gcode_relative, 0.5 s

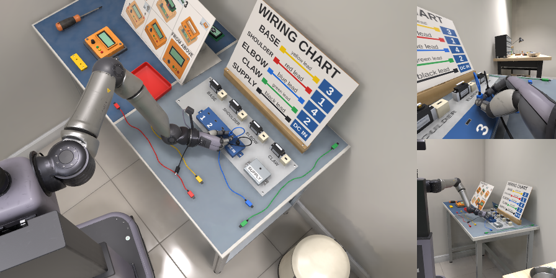R 116 -630 40, 21 -83 -52, -91 -36 22, 0, tips 19 34 103, 13 52 106, 6 37 53, -8 36 47. Base. Camera -395 -319 1286, 38 -18 -91, -38 -93 2

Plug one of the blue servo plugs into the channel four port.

G91 G1 X1.4 Y0.5 Z-5.6 A-1.3 B2.2 C-1.2 S0.0
M100 (thumb) -0.5 -1.4 0.7
